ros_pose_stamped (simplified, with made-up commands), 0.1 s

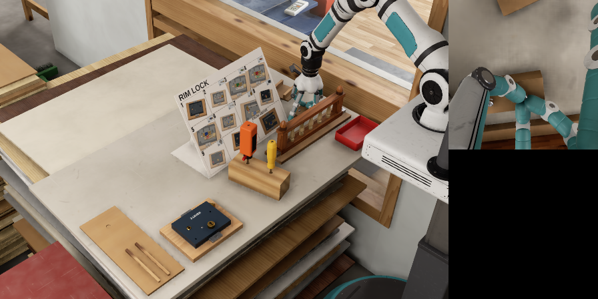R 612 -140 22, 0 0 -100, -91 -41 0, 3, tips 0 -10 133, 103 -33 138, 6 8 133, -5 7 132, -105 -34 136. Base. Camera -427 1341 1303, 54 -54 -64, -71 -71 0
pose: {position: {x: 0.6123, y: -0.1403, z: 0.0222}, orientation: {x: 0.840, y: -0.542, z: 0.001, w: 0.000}}
gripper: {position: 0.0026}
thumb: {thumb_x: 0.0000, thumb_y: -0.0097, thumb_z: 0.1327}
index: {index_x: 0.1030, index_y: -0.0333, index_z: 0.1375}
middle: {middle_x: 0.0055, middle_y: 0.0075, middle_z: 0.1326}
ring: {ring_x: -0.0055, ring_y: 0.0070, ring_z: 0.1322}
little: {little_x: -0.1048, little_y: -0.0338, little_z: 0.1361}
base: {forward: 0.0000, left: 0.0000, turn_left: 0.000}

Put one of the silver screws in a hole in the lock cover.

pose: {position: {x: 0.6127, y: -0.1408, z: 0.0262}, orientation: {x: 0.840, y: -0.542, z: 0.001, w: 0.000}}
gripper: {position: 0.0000}
thumb: {thumb_x: 0.0000, thumb_y: -0.0040, thumb_z: 0.1284}
index: {index_x: 0.0971, index_y: -0.0313, index_z: 0.1415}
middle: {middle_x: 0.0035, middle_y: 0.0035, middle_z: 0.1295}
ring: {ring_x: -0.0044, ring_y: 0.0050, ring_z: 0.1311}
little: {little_x: -0.0988, little_y: -0.0318, little_z: 0.1401}
base: {forward: 0.0000, left: 0.0001, turn_left: 0.000}
